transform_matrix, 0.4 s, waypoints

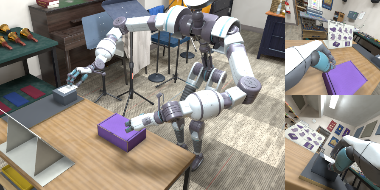R 790 -507 901, 78 4 -62, 62 2 79, 32, tips 21 32 153, 30 84 155, 6 84 154. L 906 144 964, -13 -72 -68, -99 16 1, 0, tips 21 -53 153, 30 -68 154, 5 -63 154. Base. Camera 1724 937 1841, -64 -56 -52, -67 74 2
right matrix: -0.043 0.619 0.784 0.790 0.999 0.022 0.037 -0.507 0.005 0.785 -0.619 0.901; gripper: 0.032; thumb: 0.021 0.032 0.153; index: 0.030 0.084 0.155; middle: 0.006 0.084 0.154
left matrix: -0.106 -0.986 -0.126 0.906 -0.669 0.165 -0.725 0.144 0.736 0.007 -0.677 0.964; gripper: 0.000; thumb: 0.021 -0.053 0.153; index: 0.030 -0.068 0.154; middle: 0.005 -0.063 0.154
base: 0.000 0.000 0.000

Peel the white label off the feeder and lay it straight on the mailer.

right matrix: -0.043 0.619 0.784 0.790 0.999 0.022 0.037 -0.508 0.005 0.785 -0.619 0.907; gripper: 0.021; thumb: 0.022 0.037 0.153; index: 0.030 0.077 0.155; middle: 0.006 0.079 0.154
left matrix: -0.106 -0.986 -0.126 0.907 -0.669 0.165 -0.725 0.144 0.736 0.007 -0.677 0.964; thumb: 0.022 -0.055 0.152; index: 0.030 -0.066 0.154
